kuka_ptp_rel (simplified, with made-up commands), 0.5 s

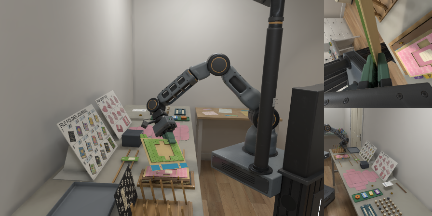R joints -50 36 96 37 81 -73, 241 384 190, -72 7 -69, 68 28 -68, 5. Torso joints 576. Base. Camera -596 1009 581, 80 -55 -22, -57 -82 1

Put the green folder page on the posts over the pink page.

PTP_REL {A1 14.92, A2 9.55, A3 9.52, A4 17.72, A5 4.38, A6 -1.81}
GRIP(0.0)
